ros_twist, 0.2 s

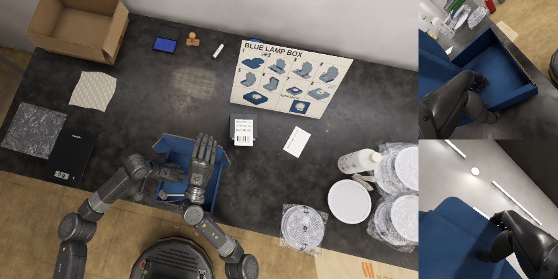R 711 -43 293, 94 0 -34, 34 0 94, 65, tips 15 7 125, 21 87 125, 4 87 125, -13 87 122, -27 91 109. L 591 74 20, 0 7 -100, -9 99 7, 74, tips 15 -3 124, 21 -92 125, 3 -92 125, -12 -85 122, -27 -86 109. Base. Camera 543 -104 1113, 22 5 -97, 22 -98 0

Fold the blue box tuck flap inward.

right_twist: {linear: {x: -0.018, y: 0.002, z: -0.013}, angular: {x: 0.03, y: -0.66, z: 0.01}}
right_gripper: {position: 0.065}
right_thumb: {thumb_x: 0.000, thumb_y: 0.000, thumb_z: 0.000}
right_index: {index_x: 0.000, index_y: 0.000, index_z: 0.000}
right_middle: {middle_x: 0.000, middle_y: 0.000, middle_z: 0.000}
right_ring: {ring_x: 0.000, ring_y: 0.000, ring_z: 0.000}
right_little: {little_x: 0.000, little_y: 0.000, little_z: 0.000}
left_twist: {linear: {x: 0.000, y: 0.000, z: 0.000}, angular: {x: 0.00, y: 0.00, z: 0.00}}
left_gripper: {position: 0.071}
left_thumb: {thumb_x: 0.000, thumb_y: 0.000, thumb_z: 0.000}
left_index: {index_x: 0.000, index_y: 0.000, index_z: 0.000}
left_middle: {middle_x: 0.000, middle_y: 0.000, middle_z: 0.000}
left_ring: {ring_x: 0.000, ring_y: 0.000, ring_z: 0.000}
left_little: {little_x: 0.000, little_y: 0.000, little_z: 0.000}
cmd_vel: {linear: {x: 0.000, y: 0.000}, angular: {z: 0.00}}
